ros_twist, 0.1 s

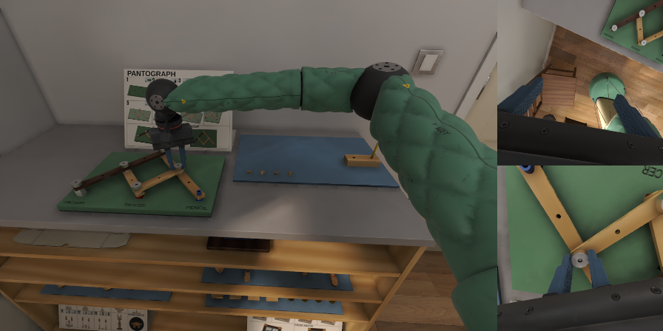R 755 142 66, 0 0 -100, -29 96 0, 24. L 548 542 485, 0 0 -100, 0 -100 0, 110. Base. Head -6 34. Camera 149 -4 466, 82 -10 -57, -11 -99 1

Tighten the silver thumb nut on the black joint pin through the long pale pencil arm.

right_twist: {linear: {x: -0.001, y: -0.004, z: 0.001}, angular: {x: 0.00, y: 0.01, z: -2.01}}
right_gripper: {position: 0.000}
left_twist: {linear: {x: 0.000, y: 0.000, z: 0.000}, angular: {x: 0.00, y: 0.00, z: 0.00}}
left_gripper: {position: 0.110}
cmd_vel: {linear: {x: 0.000, y: 0.000}, angular: {z: 0.00}}
head: {pan: 0.00, tilt: 0.00}
